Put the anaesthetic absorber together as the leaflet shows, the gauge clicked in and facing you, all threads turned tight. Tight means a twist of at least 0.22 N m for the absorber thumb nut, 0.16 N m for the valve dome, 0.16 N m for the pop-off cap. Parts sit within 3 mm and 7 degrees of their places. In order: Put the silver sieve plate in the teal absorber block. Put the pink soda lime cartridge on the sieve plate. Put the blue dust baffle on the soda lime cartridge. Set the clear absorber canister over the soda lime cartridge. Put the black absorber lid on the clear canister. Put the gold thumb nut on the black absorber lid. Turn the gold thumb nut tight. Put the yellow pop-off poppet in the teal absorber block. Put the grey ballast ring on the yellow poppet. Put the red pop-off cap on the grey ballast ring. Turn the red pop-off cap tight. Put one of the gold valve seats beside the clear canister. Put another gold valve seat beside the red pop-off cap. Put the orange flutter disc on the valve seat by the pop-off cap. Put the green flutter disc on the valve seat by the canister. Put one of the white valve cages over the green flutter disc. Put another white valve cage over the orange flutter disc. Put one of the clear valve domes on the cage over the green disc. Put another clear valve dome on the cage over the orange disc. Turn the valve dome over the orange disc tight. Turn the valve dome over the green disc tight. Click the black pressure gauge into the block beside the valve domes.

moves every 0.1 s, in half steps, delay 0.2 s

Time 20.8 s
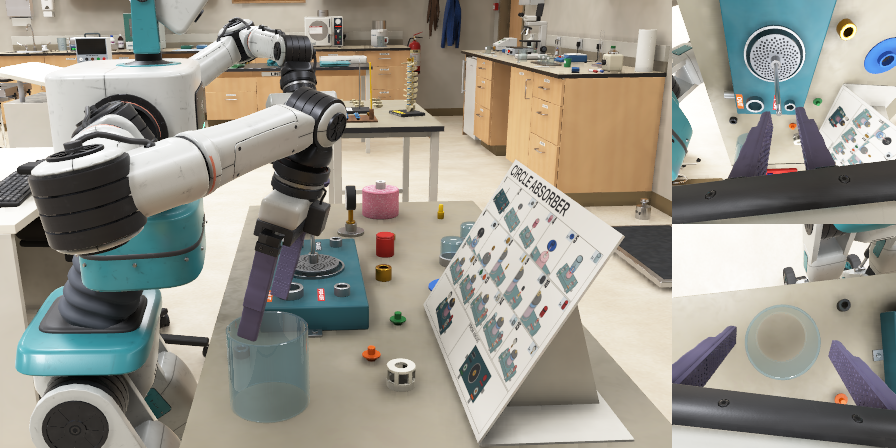C517 R474593463473596506522500598122e444538403 L489574565514587452596500528031e445514664

L539524624518506505500e473524519
L539526626520506505500e483516511
L541528628524506503500e492508506
L541530630526508503500e500502500
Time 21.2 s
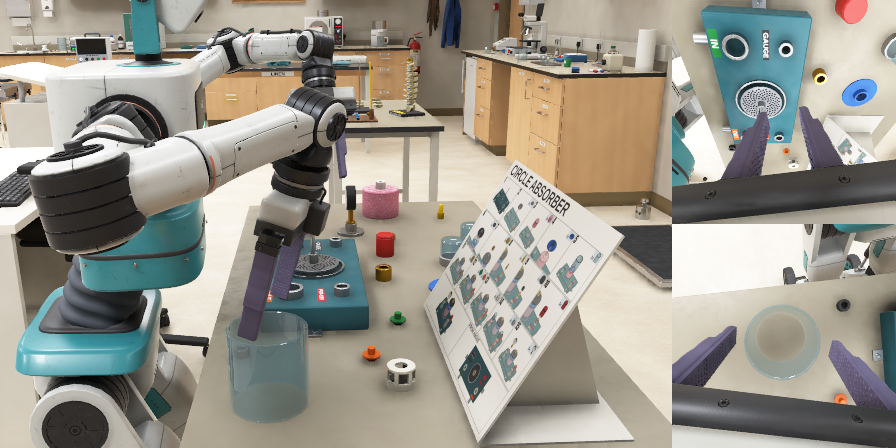C517 R474593463473596506522500598122e444538403 L497577590509591460597500523040e437521669

L541530630526508503500
L541526628528508504500
L541526628528508504500
L543526631528508502500e521496491
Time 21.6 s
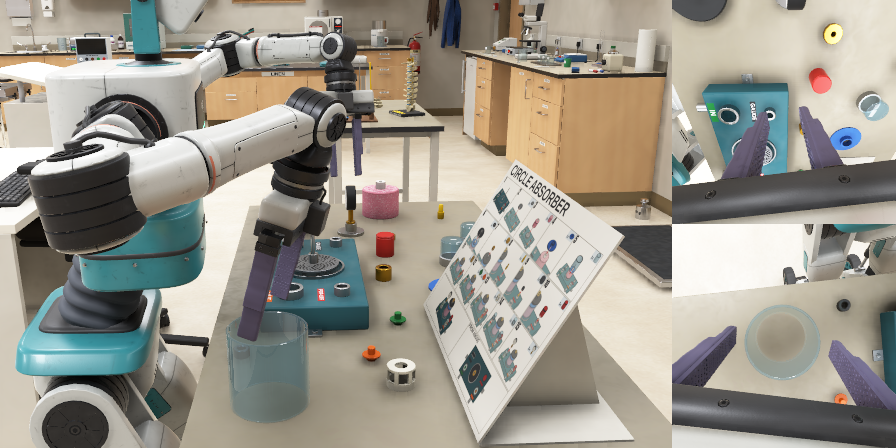C517 R474593463473596506522500598122e444538403 L505582618504597475599500517040e436522670

L543526633526508501500e521498491
L543526631524508501500e525500489
L543528629524508501500e527504487
L543526629522506499500e533506486
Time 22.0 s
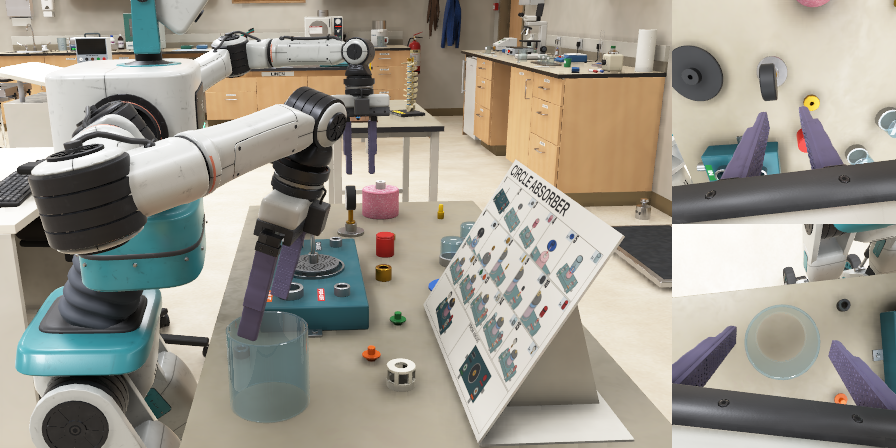C517 R474593463473596506522500598122e444538403 L514587647500600493599500511040e440522669

L543526627518504499500e539508482
L540528618516504499500e543512478
L536530604516504499500
L526526576512504499500
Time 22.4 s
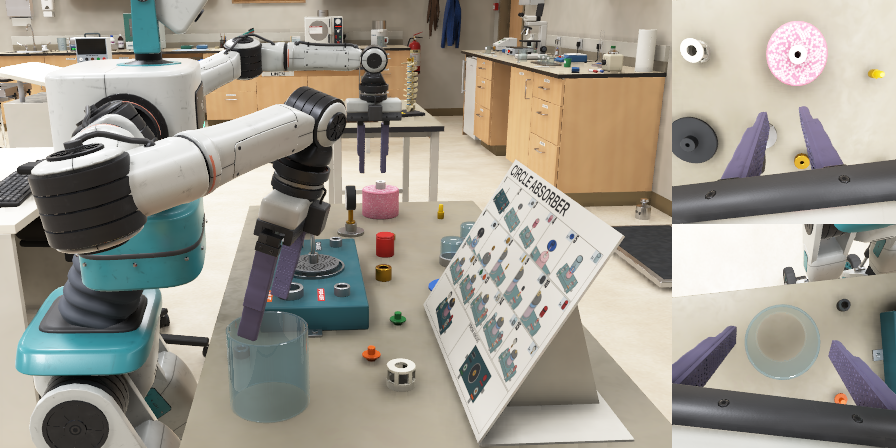C517 R474593463473596506522500598122e444537403 L522593674499600506600501506040e448524665

L516520545508502498500
L509512521
L506504506
hold
